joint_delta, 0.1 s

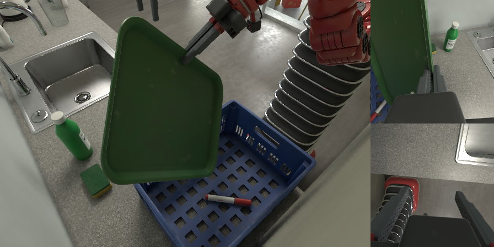R joints 75 38 -31 5 23 -39 -3, 603 -382 342, 0 0 -100, 0 -100 0, 80. L joints -38 18 30 27 48 -36 34, 704 -56 394, 72 -26 -64, -22 -96 14, 3. Torso joints 846. Camera 969 286 709, -37 -49 -79, -78 63 -3

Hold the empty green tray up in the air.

R501500500500500500500500 L444508506491462485450497
